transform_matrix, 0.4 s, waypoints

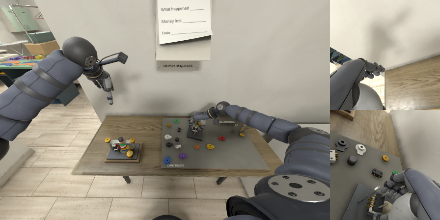R 520 -400 939, 0 4 -100, 72 69 3, 39, tips 15 20 125, 21 74 125, 4 74 125, -12 74 122, -28 76 109. L 609 51 1243, 0 0 -100, -100 0 0, 96, tips 15 12 123, 21 -106 124, 4 -106 125, -13 -107 122, -28 -104 102. Base. Camera 130 -30 1511, 71 -27 -65, -35 -94 0
right matrix: -0.689 0.724 0.002 0.520 0.724 0.689 0.043 -0.400 0.030 0.031 -0.999 0.939; gripper: 0.039; thumb: 0.015 0.020 0.125; index: 0.021 0.074 0.125; middle: 0.004 0.074 0.125; ring: -0.012 0.074 0.122; little: -0.028 0.076 0.109
left matrix: 0.001 -1.000 -0.001 0.609 -1.000 -0.001 0.000 0.051 0.000 0.001 -1.000 1.243; gripper: 0.096; thumb: 0.015 0.012 0.123; index: 0.021 -0.106 0.124; middle: 0.004 -0.106 0.125; ring: -0.013 -0.107 0.122; little: -0.028 -0.104 0.102
base: 0.000 0.000 0.000

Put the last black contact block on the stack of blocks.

right matrix: -0.729 0.684 0.007 0.522 0.684 0.729 0.036 -0.396 0.020 0.031 -0.999 1.014; thumb: 0.015 0.019 0.125; index: 0.021 0.075 0.125; middle: 0.004 0.075 0.125; ring: -0.012 0.075 0.122; little: -0.028 0.077 0.109
